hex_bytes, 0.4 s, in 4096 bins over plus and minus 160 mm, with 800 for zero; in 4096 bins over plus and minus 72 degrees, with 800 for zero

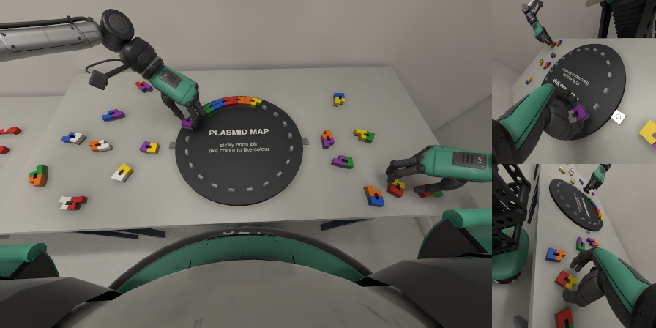R 392 403 147, 0 100 1, -87 -1 50, 47, tips 15 16 125, 23 78 126, 6 78 125, -10 40 66, -22 39 60. L -159 390 331, 0 100 0, -94 0 34, 25, tips 15 -27 124, 24 -67 125, 6 -66 125, -10 -42 56, -22 -42 51. Base. Head -2 58. Camera 444, 0 90 44, 100 0 0

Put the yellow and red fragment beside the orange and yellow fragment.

800800800800800800823800800800800800800800800800800800800800800800803800824800800800E4E800800800800800800800800800800800800800800800800800800800800
